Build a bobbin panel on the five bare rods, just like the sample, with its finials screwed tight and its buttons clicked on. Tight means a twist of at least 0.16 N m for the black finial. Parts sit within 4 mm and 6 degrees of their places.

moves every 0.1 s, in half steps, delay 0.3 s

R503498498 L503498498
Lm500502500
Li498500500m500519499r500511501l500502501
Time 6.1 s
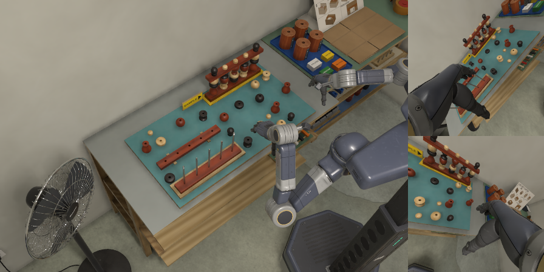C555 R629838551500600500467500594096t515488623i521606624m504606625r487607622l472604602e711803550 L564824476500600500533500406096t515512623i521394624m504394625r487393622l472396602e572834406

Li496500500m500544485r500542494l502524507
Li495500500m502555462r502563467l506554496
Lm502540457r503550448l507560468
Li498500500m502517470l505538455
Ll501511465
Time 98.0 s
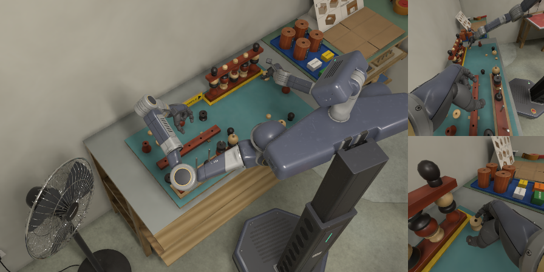C555 R586888631450577539561500579035t515512625i515581625m506543574r490541566l479539559e652833538 L484827497535591479448500415032t515486625i515421626m506456574r490460566l478461560e486803422

R505504504500502500500
hold
hold
R503508498
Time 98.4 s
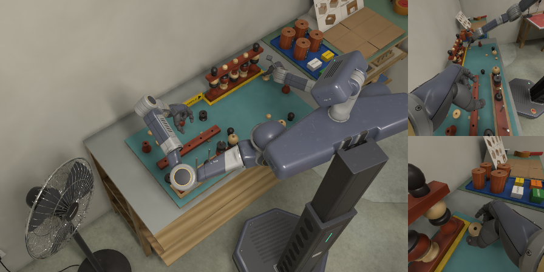C555 R587889635451577542566500575035t515512625i515581625m506543574r490541566l479539559e649831540 L484827496535591479448500415032t515486625i515421626m506456574r490460566l478461560e486803422

R505518497t500504500i500496500
R503520498t500505500i500495500
R503516498i500495500
R503510498t500504500i500495500
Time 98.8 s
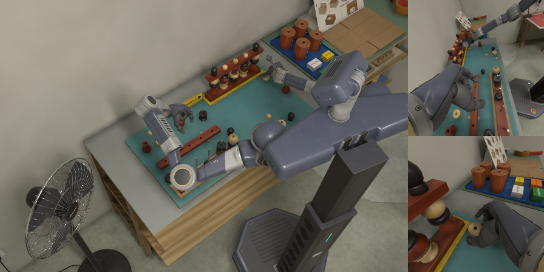C555 R587891635452577542566500575034t515513625i515580626m506543574r490541566l479539559e648831539 L484827496535591479448500415032t515486625i515421626m506456574r490460566l478461560e486803422

R503506498t500504500i500495500
R502502499t500504500i500495500
Rt500505500i500499500
Rt500504499i500496499
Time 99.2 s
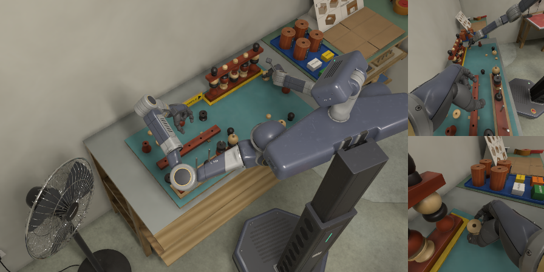C555 R587894635452577542566500575025t515518625i515574626m506543574r490541566l479539559e646832539 L484827496535591479448500415032t515486625i515421626m506456574r490460566l478461560e486803422

Rt501508498i501491498m500500498r500500497l500500498
Rt500510498i501487497m500500497
Rm500500497r500500497l501500497
R503494498t500512498i501488498m500500497r500500497 L503494498
R503476498t501512498m500500497l501500498 L503478498
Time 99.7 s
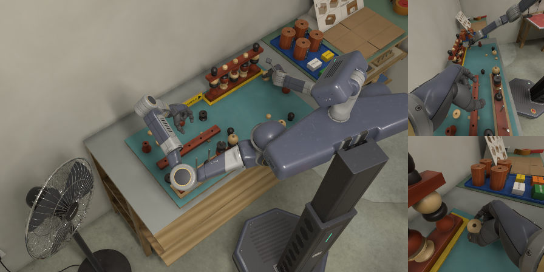C555 R587895635452577542566500575023t515520624i515572625m506543573r490541564l479540558e646832539 L484827496535591479448500415032t515486625i515421626m506456574r490460566l478461560e486803422

R503460498t501513498m500500497r500500497l500500498 L504460500
R504454500i502487498m500500497l500500498 L504454500e492470505
R504458500m500500497r500501497l500500498 L503458498e493466500
R502474499m500500497l500501498 L503474498e496478500
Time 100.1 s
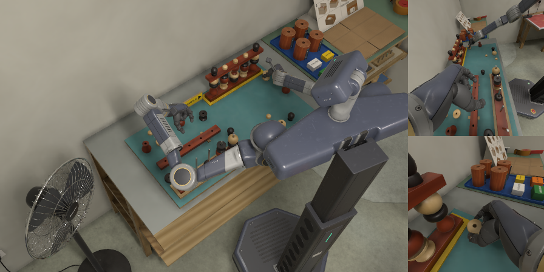C555 R587890635452577542566500575022t515520624i515571625m506543568r490540561l479540555e648832539 L484822496535591479448500415032t515486625i515421626m506456574r490460566l478461560e485801423

Le498490501
Ri501487497m500501498r500501498l500501498
hold
hold
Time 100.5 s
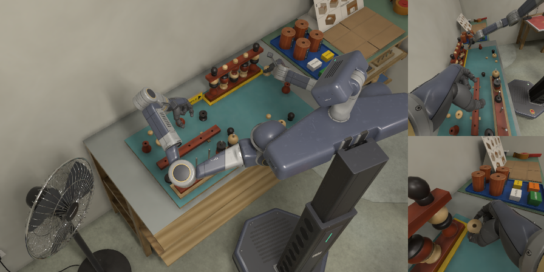C555 R588884635452577542566500575022t515520624i516571626m506543565r490541558l479540553e650831540 L485816496535591479448500415032t515486625i515421626m506456574r490460566l478461560e484796422

Rm500501499r499501499l500501499
B499503500
B497511500
B493523499
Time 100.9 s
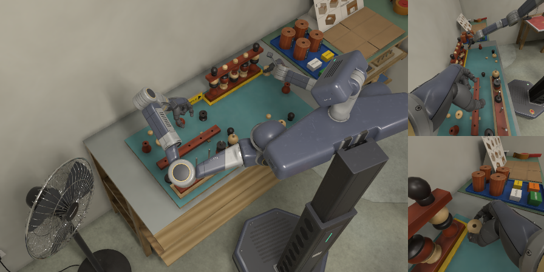C555 R587884635452577542566500575023t515520624i515571626m506544564r490542557l478541551e650831540 L484817496535591479448500415032t515486625i515421626m506456574r490460566l478461560e484796422

B489535498
B487544498
B485551499
B484554499
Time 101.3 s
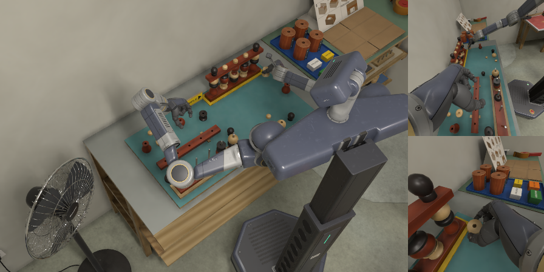C555 R584885632451577542566501575023t515520624i515571626m506545563r490543556l478542551e644831533 L481816493534591478448500415032t515486625i515421626m506456574r490460566l478461560e477796416

B484554498
B485551498
B486546498
B489538499
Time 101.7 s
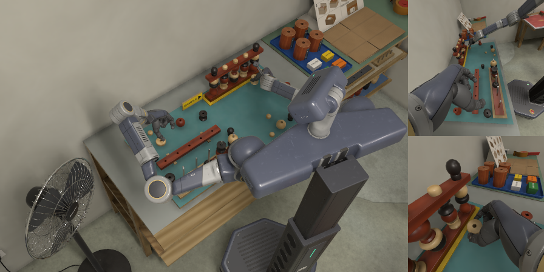C555 R565884615452577543566500575023t515520624i515571626m506545563r490543556l478542551e625831517 L461817477535591479447500415032t515486625i515421626m506456574r490460566l478461560e458796401

B492528499
B495517500
hold
hold
